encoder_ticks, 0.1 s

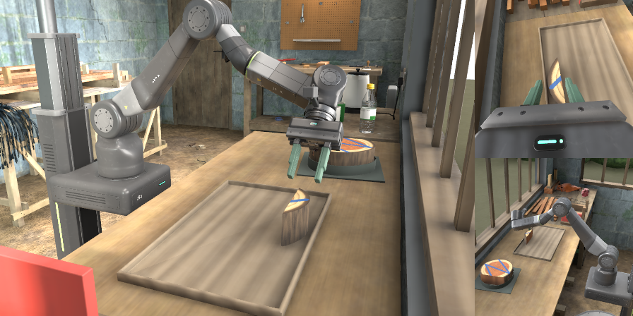R joints 3 56 58 -45 74 -73, 704 -233 128, -5 -68 -73, -100 7 1, 46. Torso joints 399. Base. Camera 861 -1008 402, -35 89 -29, 93 37 0
2083,2685,2702,1536,2886,1214,46,399,0,0,2048

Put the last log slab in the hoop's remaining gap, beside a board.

2098,2680,2734,1494,2836,1208,46,399,0,0,2048
